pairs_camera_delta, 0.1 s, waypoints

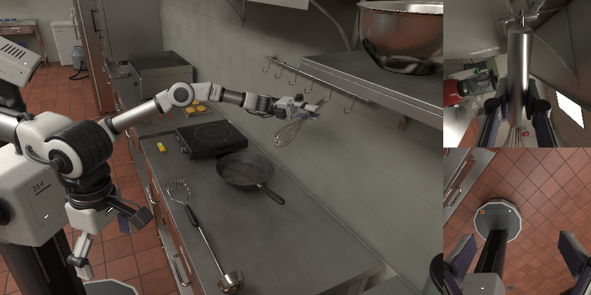R -204 190 539, -1 86 51, -36 47 -81, 96. L 303 -115 982, 65 22 -73, -29 -82 -50, 18. Camera 851, 1 -86 -51

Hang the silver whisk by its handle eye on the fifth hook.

R: position x=+0 y=+0 z=+0 rotation rx=+0.0 ry=+0.0 rz=-0.1 | L: position x=+8 y=+17 z=+15 rotation rx=+11.3 ry=+3.8 rz=-10.7 grip=-18
